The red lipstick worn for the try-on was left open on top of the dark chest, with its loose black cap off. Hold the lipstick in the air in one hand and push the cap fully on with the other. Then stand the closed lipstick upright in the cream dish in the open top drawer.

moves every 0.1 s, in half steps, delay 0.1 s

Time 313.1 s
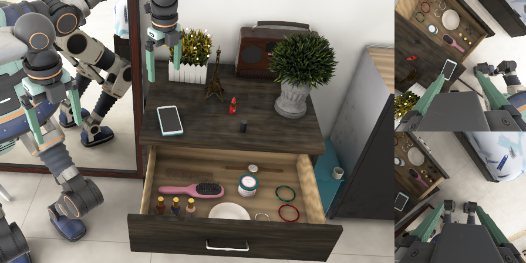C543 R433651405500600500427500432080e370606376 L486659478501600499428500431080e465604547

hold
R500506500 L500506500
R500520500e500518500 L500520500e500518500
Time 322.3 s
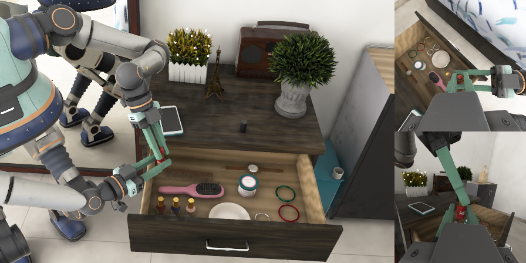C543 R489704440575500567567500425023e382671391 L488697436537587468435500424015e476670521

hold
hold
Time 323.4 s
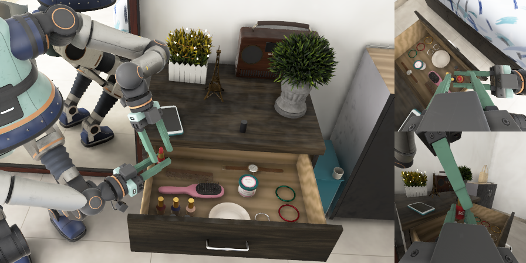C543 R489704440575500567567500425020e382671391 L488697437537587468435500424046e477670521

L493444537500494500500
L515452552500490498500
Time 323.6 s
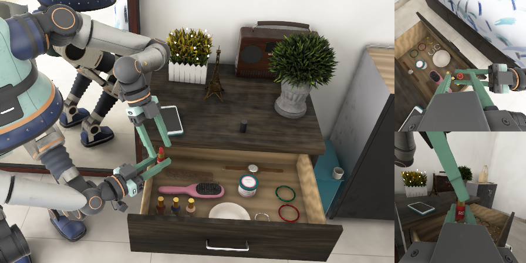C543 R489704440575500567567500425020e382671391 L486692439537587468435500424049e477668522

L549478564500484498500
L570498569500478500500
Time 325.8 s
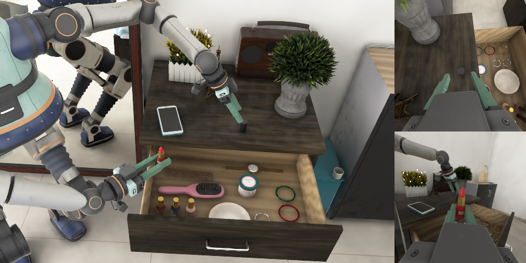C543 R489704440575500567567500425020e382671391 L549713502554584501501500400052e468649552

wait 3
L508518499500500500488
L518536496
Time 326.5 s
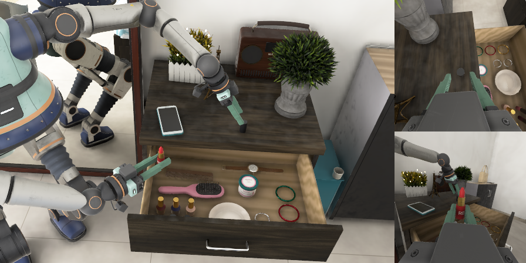C543 R489704440575500567567500425020e382671391 L551716502553585501501500400042e469652550

L518532500
L516526500500500500473
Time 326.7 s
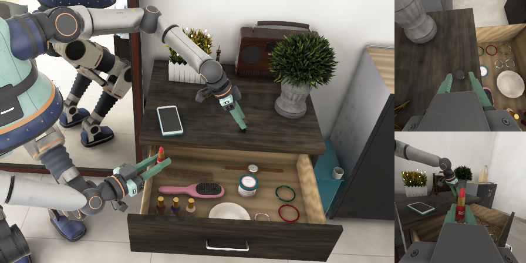C543 R489704440575500567567500425020e382671391 L553721501553585501501500400040e470656548

L510516501
L504506499
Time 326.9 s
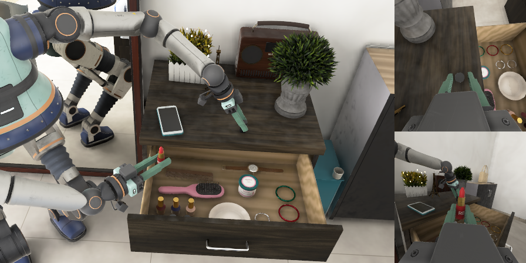C543 R489704440575500567567500425020e382671391 L555724501553585501501500400032e470659546

hold
hold
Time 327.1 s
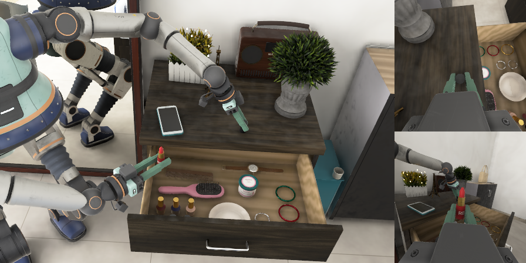C543 R489704440575500567567500425020e382671391 L555725501553585501501500400022e470659546

hold
L500480500500504500500
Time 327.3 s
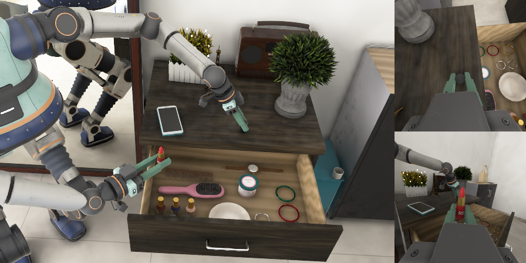C543 R489704440575500567567500425020e382671391 L555725501553585501501500400022e470659546

L500458500500508500500
L495430493500512500500
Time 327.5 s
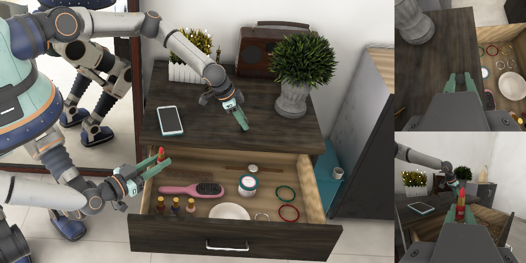C543 R489704440575500567567500425020e382671391 L555722501553584500499500400022e470659546

L488412485500516500500
L472410470500520500500
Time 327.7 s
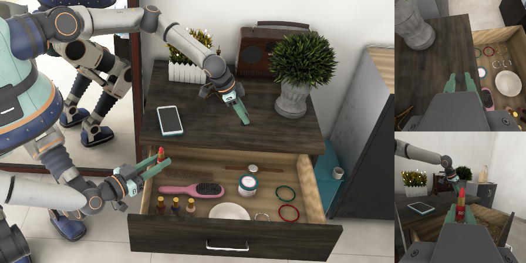C543 R489704440575500567567500425020e382671391 L555716501554584498496500400022e470655548

L456420456500522500500
L442438443500522502500
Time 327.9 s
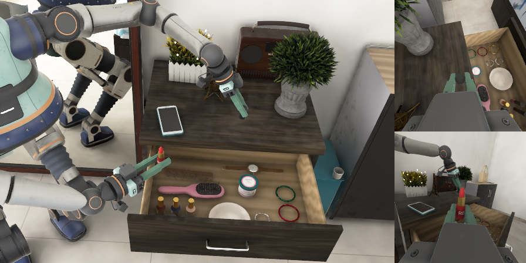C543 R489704440575500567567500425020e382671391 L551704496553584493486500401022e469650551

L433452435500522502500
L428460429500520500500
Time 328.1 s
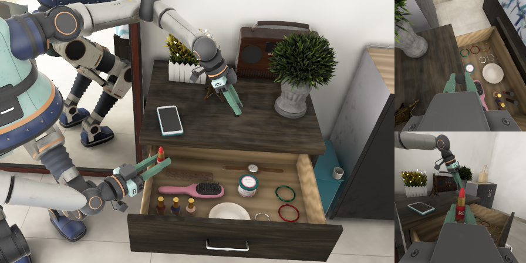C543 R489704440575500567567500425020e382671391 L544697490552585489478501402022e468647552

L426464427498518500500
L427466427498518502500
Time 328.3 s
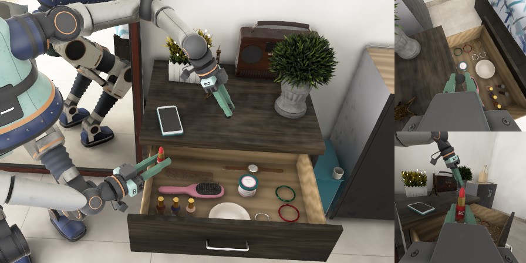C543 R489704440575500567567500425020e382671391 L535693482551584485471501404022e468646552

L427468427500518502500
L426468427500520500500e518528467
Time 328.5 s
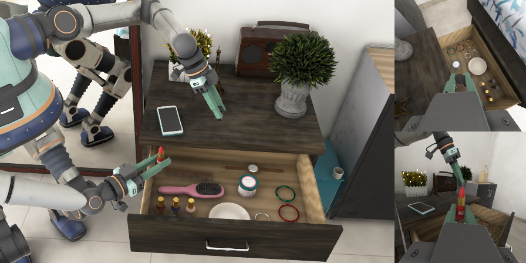C543 R489704440575500567567500425020e382671391 L527690474550585481464500407022e469648550

L426466429500520500500e521526459
L424466428500518500500
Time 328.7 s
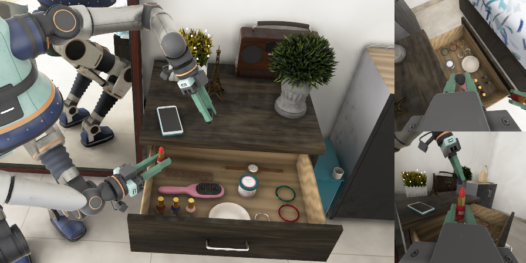C543 R489704440575500567567500425020e382671391 L519686466548585478457501410022e471651547

L426468427500518500500
L423472426500520500500
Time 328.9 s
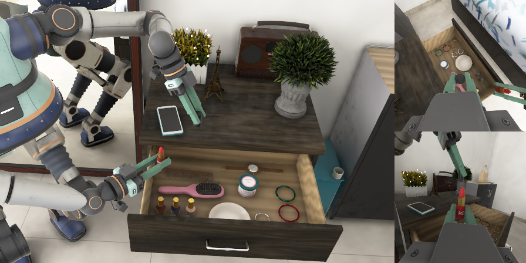C543 R489704440575500567567500425020e382671391 L511682458547585475451501413022e474655541

L423478426500520502500
L428494431500518502500
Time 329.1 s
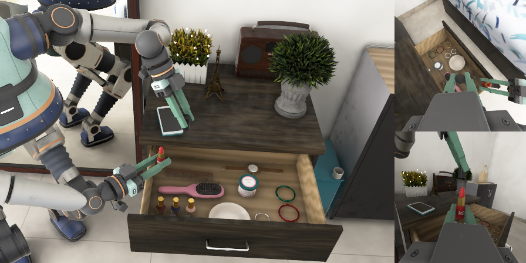C543 R489704440575500567567500425020e382671391 L502680450545585471445501417022e477659533

L433506436498516500500
L449510452498512500500
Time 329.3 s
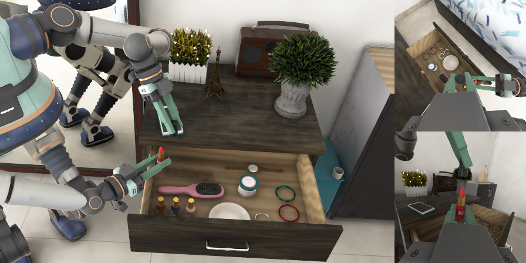C543 R489704440575500567567500425020e382671391 L496679444543585469440501420022e479662525

L465510466500510500500
L482506484
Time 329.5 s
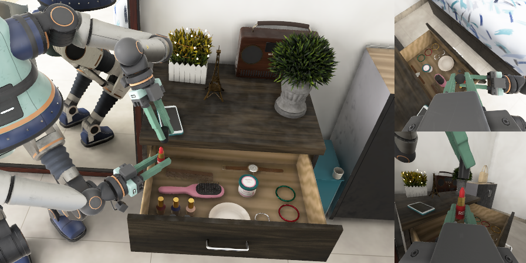C543 R489704440575500567567500425020e382671391 L490680438541585466436500423022e479664519

hold
L500500500
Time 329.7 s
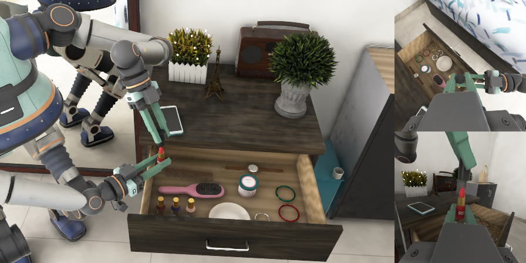C543 R489704440575500567567500425020e382671391 L488681436541585466435501424022e479665517

hold
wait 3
L502512500
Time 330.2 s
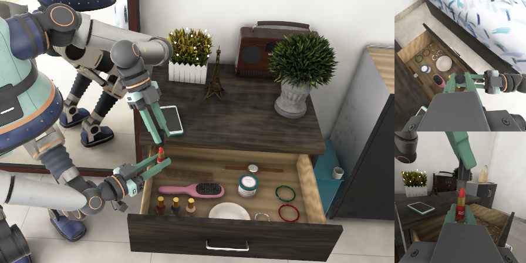C543 R489704440575500567567500425020e382671391 L488681436540585466435501424022e479665517

L502524502
L500528502
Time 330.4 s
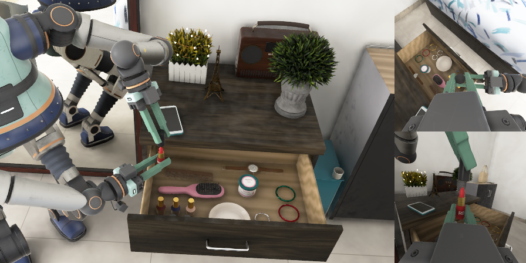C543 R489704440575500567567500425020e382671391 L488682436540585466435501424022e479665517

L498528500
L500524500
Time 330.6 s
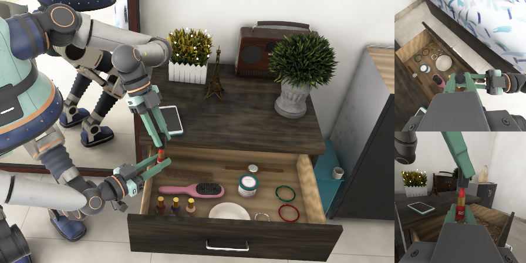C543 R489704440575500567567500425020e382671391 L488685437540585466435501424022e478666519

L500520500
L500516500
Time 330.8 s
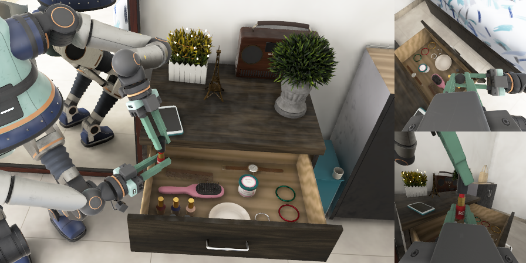C543 R489704440575500567567500425020e382671391 L488688436541585466435501424022e478667520

L500514500
hold
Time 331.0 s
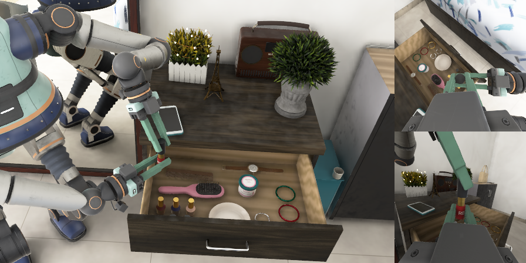C543 R489704440575500567567500425020e382671391 L488689436540585466435501424022e477668520

hold
hold
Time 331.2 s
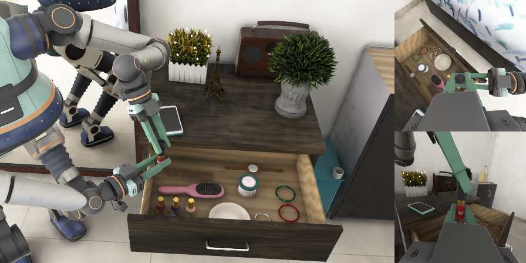C543 R489704440575500567567500425020e382671391 L488691436541585466435501424022e477668521

hold
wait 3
L500512500
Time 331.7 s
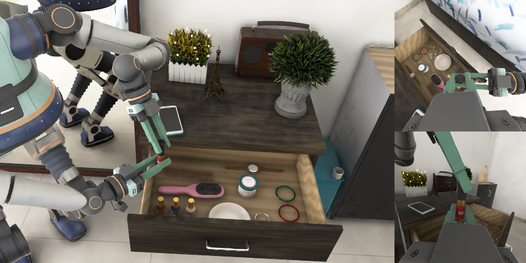C543 R489704440575500567567500425020e382671391 L488691436541585466435501424022e477668521

L498522500
L500528500
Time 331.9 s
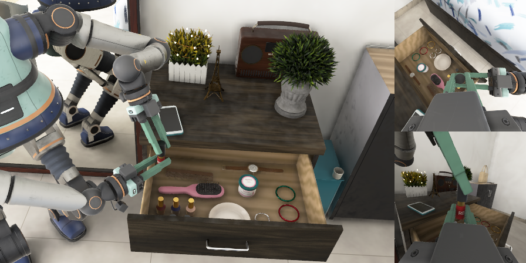C543 R489704440575500567567500425020e382671391 L488692436540585466435501424022e477668521

L500528500
L500530502
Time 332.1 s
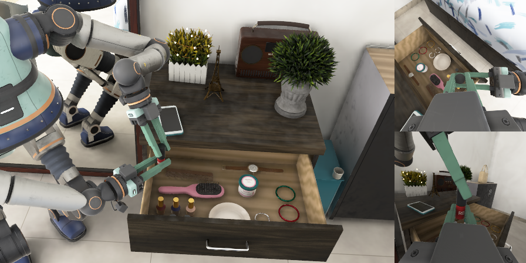C543 R489705440575501566566500425020e382671391 L488695436541585465435500424022e477669522

L500530502
L500528502
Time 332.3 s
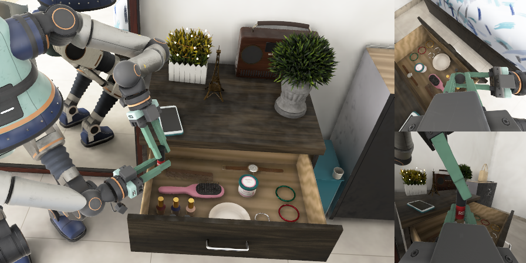C543 R489707440575501566566500425020e382671391 L488696436541584465435500424022e476670523

hold
hold
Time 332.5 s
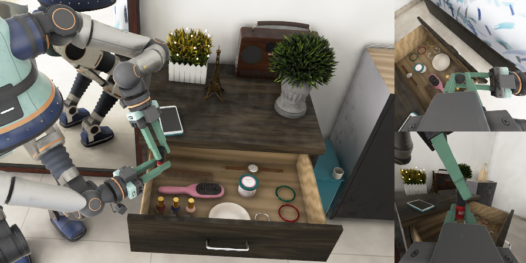C543 R489707439575502566566500425020e382671391 L488697436541584464435500424022e476670523

hold
L500508502
L500496502
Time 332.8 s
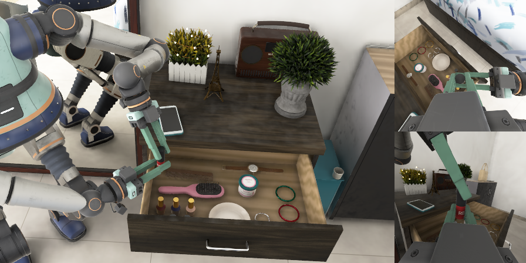C543 R489707440575502566566500425020e382671391 L488697436541584464435500424022e476670523

L500490502502500502500
L500488500
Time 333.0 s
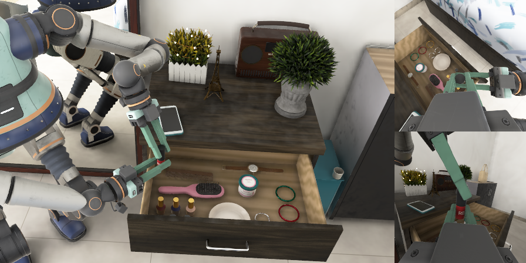C543 R489705440575500566566500425020e382671391 L488695436541584465435500424022e476670522

L500492500
hold
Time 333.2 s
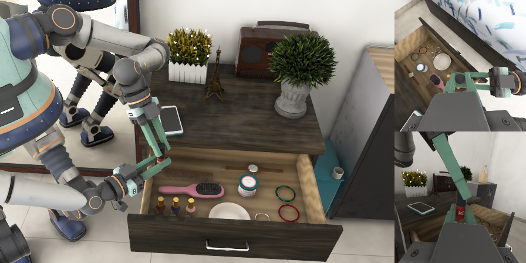C543 R489704440575499567567500425020e382671391 L488694437541585466435501424022e477669522

hold
hold
hold
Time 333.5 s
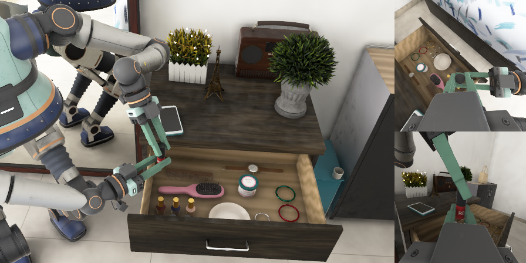C543 R489704440575499567567500425020e382670391 L488694437541585466435500424022e477669522

R500504500500500500526
hold
hold
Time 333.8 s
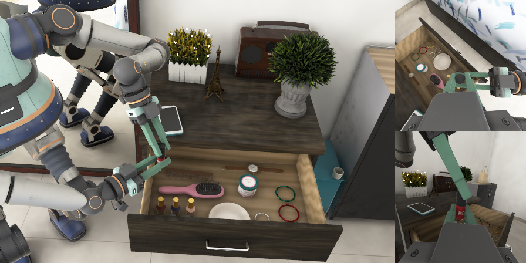C543 R489704440575499567567500425020e382671391 L488694436540585466435500424022e477669522

hold
hold
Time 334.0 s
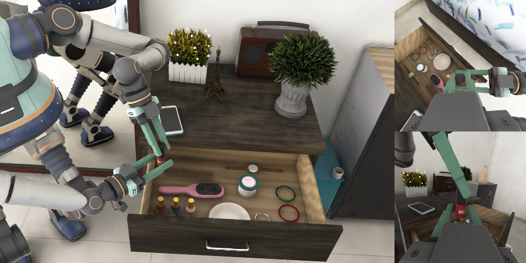C543 R489704440575499567567500425036e382671391 L488693436540585466435500424022e477669522

hold
R491500493500500500534 L507500507
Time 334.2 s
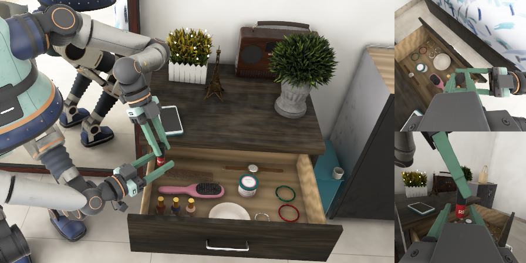C543 R489704440575499567567500425046e382671391 L488693436540585466435500424022e477669522

R477500479 L523500519
R463498463 L542512525
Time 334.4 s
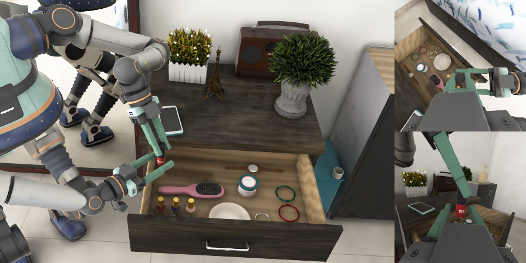C543 R488705440575499567567500425049e382671390 L489693437540585466435500424022e477669523

R449498452 L561532520
R442500447 L572550510500502500500
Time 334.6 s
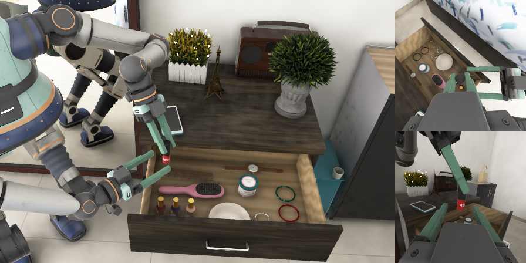C543 R484704436575500566566500425067e378670385 L493694440540585466435500424022e476667527

R440500446 L577562500500504500500
R447500453 L576570492e496512499
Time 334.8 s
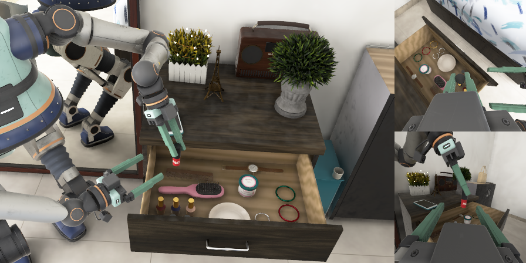C543 R478704430575500566566500425080e372669378 L501699441540585465434500424022e475667530

R459500465 L575574488500502498500e498516486
R475500479 L575572488500504498500
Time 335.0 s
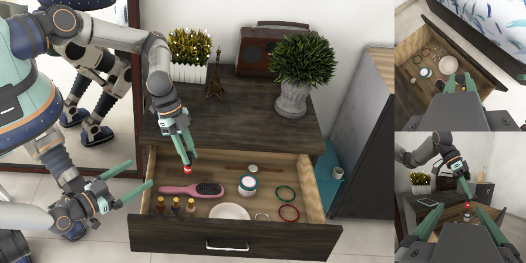C543 R472704424575500566566500425080e367668373 L510707440539585465434500425022e475668530

L573574488
R498500498 L573576488500502500500
